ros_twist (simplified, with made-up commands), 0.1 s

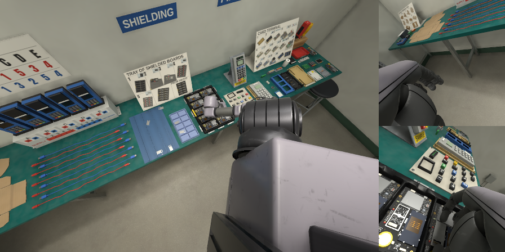R 92 -623 5, 4 -5 -100, -86 -51 -1, 23, tips 15 21 109, 23 72 110, 5 45 64, -12 42 57, -28 39 52. L 299 359 194, 0 0 -100, -100 0 0, 96, tips 15 12 123, 26 -105 124, 5 -106 125, -16 -106 122, -40 -102 103. Base. Head -76 66. Camera 174 -58 900, 10 -40 -91, -97 -24 0

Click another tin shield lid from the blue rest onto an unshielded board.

right_twist: {linear: {x: 0.000, y: 0.000, z: 0.000}, angular: {x: 0.00, y: 0.00, z: 0.00}}
right_gripper: {position: 0.026}
right_thumb: {thumb_x: -0.001, thumb_y: -0.014, thumb_z: 0.000}
right_index: {index_x: 0.002, index_y: 0.010, index_z: -0.002}
right_middle: {middle_x: 0.000, middle_y: 0.000, middle_z: 0.000}
right_ring: {ring_x: 0.000, ring_y: 0.000, ring_z: 0.000}
right_little: {little_x: 0.000, little_y: 0.000, little_z: 0.000}
left_twist: {linear: {x: 0.000, y: 0.000, z: 0.000}, angular: {x: 0.00, y: 0.00, z: 0.00}}
left_gripper: {position: 0.096}
left_thumb: {thumb_x: 0.000, thumb_y: 0.000, thumb_z: 0.000}
left_index: {index_x: 0.000, index_y: 0.000, index_z: 0.000}
left_middle: {middle_x: 0.000, middle_y: 0.000, middle_z: 0.000}
left_ring: {ring_x: 0.000, ring_y: 0.000, ring_z: 0.000}
left_little: {little_x: 0.000, little_y: 0.000, little_z: 0.000}
cmd_vel: {linear: {x: 0.000, y: 0.000}, angular: {z: 0.00}}
head: {pan: 0.00, tilt: 0.00}
